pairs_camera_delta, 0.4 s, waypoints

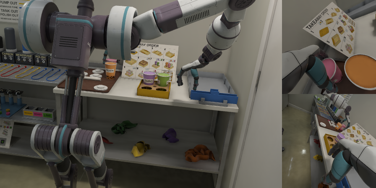R 278 -53 1627, -7 94 35, -73 -28 62, 82, tips 21 7 153, 30 109 155, 6 109 155. L -238 -261 2179, -7 93 36, -84 14 -53, 102, tips 21 3 153, 30 -120 155, 6 -119 155. Base. Camera 1452, 6 -93 -35

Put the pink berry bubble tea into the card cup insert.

R: position x=+0 y=+0 z=+0 grip=+1 thumb thumb_x=+0 thumb_y=+0 thumb_z=+0 index index_x=+0 index_y=+0 index_z=+0 middle middle_x=+0 middle_y=+0 middle_z=+0 | L: position x=+0 y=+1 z=+0 rotation rx=+0.1 ry=+0.0 rz=+0.0 grip=-9 thumb thumb_x=+0 thumb_y=-5 thumb_z=+0 index index_x=+0 index_y=+4 index_z=+0 middle middle_x=+0 middle_y=+5 middle_z=+0 | base forward=+0 left=+0 turn_left=+0.0
